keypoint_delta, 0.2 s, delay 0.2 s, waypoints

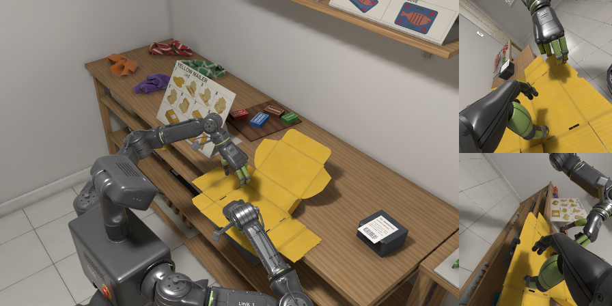R 24 1107 1032, 25 93 25, -53 -9 84, 55, tips 15 12 124, 24 82 125, 6 82 125, -10 40 66, -22 39 59. L 16 1059 1221, 10 99 10, -70 0 71, 68, tips 15 -6 124, 24 -88 126, 6 -89 125, -10 -40 66, -21 -39 60. Base. Camera 2022, 0 61 79, 100 0 0

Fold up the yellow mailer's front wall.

R462536477528478535520493500t500507500i500495500m500495500r500500500l500500500 L531549515482501493485504483t500503500i500499500m500499500r499499499l500500499 B500500500
